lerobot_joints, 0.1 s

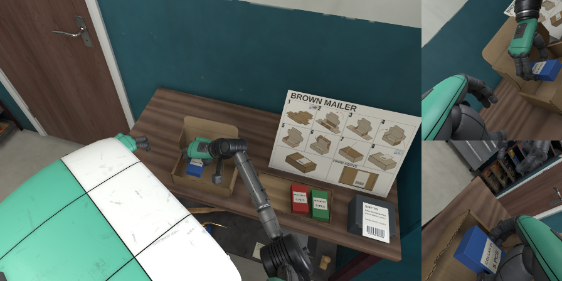R joints 43 3 -45 68 59 -60 -63, 515 119 871, 23 14 -96, -5 99 14, 47, tips 14 15 124, 23 76 125, 6 77 125, -10 43 56, -22 42 51. L joints -28 45 16 129 55 -34 -18, 429 282 953, 46 -7 -88, -77 46 -44, 43, tips 15 -17 124, 23 -75 125, 6 -76 125, -10 -40 66, -21 -39 60. Torso joints 324. Base. Camera -12 -122 1737, 57 21 -79, 33 -94 -1
{"right_j1.pos": 42.8, "right_j2.pos": 2.7, "right_j3.pos": -45.1, "right_j4.pos": 68.5, "right_j5.pos": 59.3, "right_j6.pos": -60.1, "right_j7.pos": -62.9, "right_grip.pos": 48, "right_thumb_x.pos": 14.4, "right_thumb_y.pos": 14.9, "right_thumb_z.pos": 124.3, "right_index_x.pos": 23.5, "right_index_y.pos": 76.1, "right_index_z.pos": 125.3, "right_middle_x.pos": 5.8, "right_middle_y.pos": 76.7, "right_middle_z.pos": 125.3, "right_ring_x.pos": -10.2, "right_ring_y.pos": 43.4, "right_ring_z.pos": 55.6, "right_little_x.pos": -22.0, "right_little_y.pos": 42.1, "right_little_z.pos": 51.2, "left_j1.pos": -28.4, "left_j2.pos": 45.4, "left_j3.pos": 16.3, "left_j4.pos": 129.0, "left_j5.pos": 55.0, "left_j6.pos": -33.5, "left_j7.pos": -18.5, "left_grip.pos": 45, "left_thumb_x.pos": 14.7, "left_thumb_y.pos": -17.5, "left_thumb_z.pos": 124.4, "left_index_x.pos": 23.5, "left_index_y.pos": -75.3, "left_index_z.pos": 125.0, "left_middle_x.pos": 6.2, "left_middle_y.pos": -75.7, "left_middle_z.pos": 125.3, "left_ring_x.pos": -9.5, "left_ring_y.pos": -39.9, "left_ring_z.pos": 66.1, "left_little_x.pos": -21.3, "left_little_y.pos": -39.1, "left_little_z.pos": 59.6, "t1.pos": 324.4, "forward.pos": 0.0, "left.pos": 0.0, "turn_left.pos": 0.0}

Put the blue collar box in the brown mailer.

{"right_j1.pos": 42.3, "right_j2.pos": 2.1, "right_j3.pos": -45.1, "right_j4.pos": 66.4, "right_j5.pos": 59.9, "right_j6.pos": -58.6, "right_j7.pos": -64.9, "right_grip.pos": 33, "right_thumb_x.pos": 15.7, "right_thumb_y.pos": 35.8, "right_thumb_z.pos": 120.3, "right_index_x.pos": 22.6, "right_index_y.pos": 65.9, "right_index_z.pos": 124.2, "right_middle_x.pos": 5.5, "right_middle_y.pos": 66.7, "right_middle_z.pos": 122.9, "right_ring_x.pos": -10.3, "right_ring_y.pos": 43.7, "right_ring_z.pos": 55.4, "right_little_x.pos": -21.4, "right_little_y.pos": 41.7, "right_little_z.pos": 51.6, "left_j1.pos": -28.4, "left_j2.pos": 45.4, "left_j3.pos": 16.3, "left_j4.pos": 129.0, "left_j5.pos": 55.1, "left_j6.pos": -33.5, "left_j7.pos": -18.5, "left_grip.pos": 44, "left_thumb_x.pos": 14.8, "left_thumb_y.pos": -17.6, "left_thumb_z.pos": 124.4, "left_index_x.pos": 23.4, "left_index_y.pos": -74.6, "left_index_z.pos": 125.0, "left_middle_x.pos": 6.5, "left_middle_y.pos": -75.1, "left_middle_z.pos": 125.2, "left_ring_x.pos": -9.6, "left_ring_y.pos": -40.0, "left_ring_z.pos": 66.2, "left_little_x.pos": -21.0, "left_little_y.pos": -39.2, "left_little_z.pos": 59.0, "t1.pos": 324.4, "forward.pos": 0.0, "left.pos": 0.0, "turn_left.pos": 0.0}
